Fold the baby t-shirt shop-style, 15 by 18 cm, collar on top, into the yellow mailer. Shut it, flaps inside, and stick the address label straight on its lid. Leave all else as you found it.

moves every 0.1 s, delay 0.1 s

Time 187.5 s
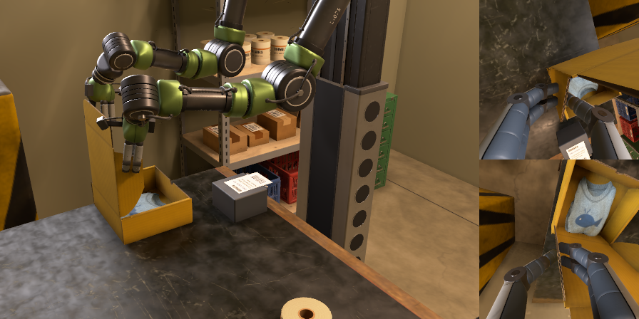C526 R404633571491597476580493440000t500492644i512506646m488506646e489596627 L435633521478597513485483597000t500508644i512493646m488493646e529587532

R508500498496516499500 L502500508502483503500
R508500497496516500500 L502500508502482504500
R509501498495516501500 L503501509502482505500
R510502499494516502500 L505502510501482507500
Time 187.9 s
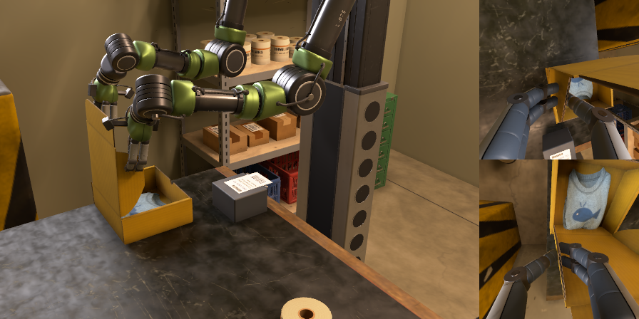C526 R406633570487596474568490427000t500492644i512506646m488506646e489596627 L435633523473596510467481592000t500508644i512493646m488493646e535591536

R512503500493516503500 L506503511500483508500
R512503501492515504500 L506504512500483509500
R513503501492515504500 L506504512500483509500
R512503501491515504500 L506504511500483510500
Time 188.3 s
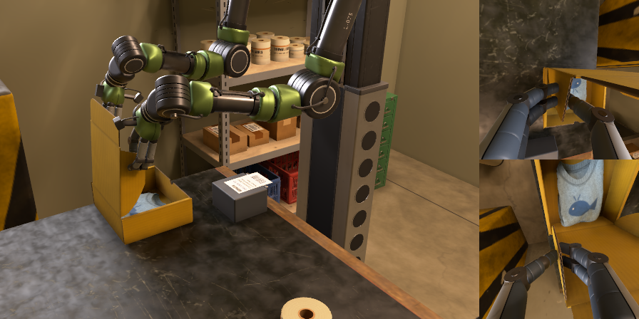C526 R409634570479593470553486417000t500492644i512506646m488506646e493597629 L436634526464593504450477584000t500508644i512493646m488493645e545595541

R512504502491512505500 L508505510499487510500
R513506504491508507500 L510507510497491511500
R514508506492504509500 L512509510495496512500
R514508507492501510500 L513510510494498512500
